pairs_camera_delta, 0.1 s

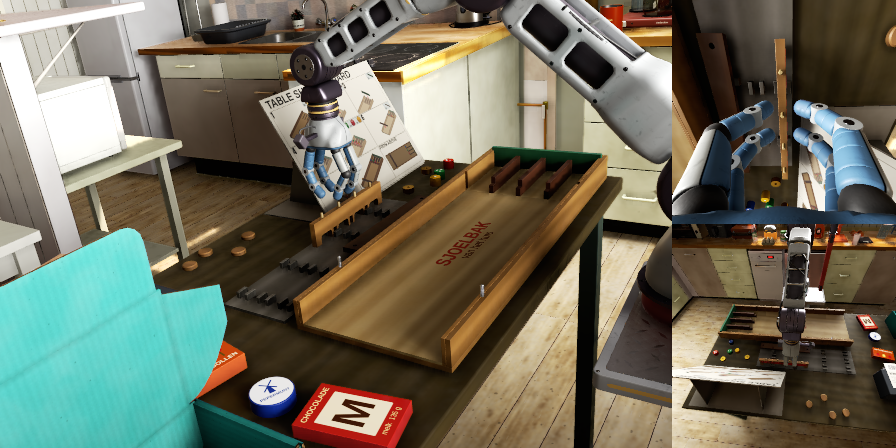R -4 -71 1310, 13 91 39, -81 -13 57, 22, tips 19 -19 146, 18 19 147, -18 19 147, -18 -19 147. Base. Camera 543, -12 -91 -39

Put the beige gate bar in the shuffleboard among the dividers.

position x=+14 y=+2 z=+18 grip=+1 index index_x=+0 index_y=+0 index_z=+0 middle middle_x=+0 middle_y=+0 middle_z=+0 ring ring_x=+0 ring_y=+0 ring_z=+0 | base forward=+0 left=+0 turn_left=+0.0
